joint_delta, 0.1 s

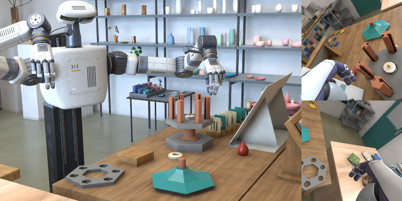R joints 127 69 -91 123 -96 100 -110, 452 -312 320, 0 0 -100, 93 -36 0, 67, tips 15 6 124, 24 88 125, 7 88 126, -10 41 66, -21 39 59. L joints 73 64 -48 94 86 -78 -3, 582 354 223, 1 -1 -100, -88 48 -2, 39, tips 15 -20 124, 23 -74 125, 6 -74 125, -10 -40 66, -21 -39 60. Torso joints 611. Base. Camera 1775 -895 547, -77 60 -21, 62 79 -2

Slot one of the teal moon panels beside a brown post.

R500500500500500500500501t500500500i500500500m500500500r500500500l500500500 L466518515459578503339501t500500500i500500500m500500500r500500500l500500500
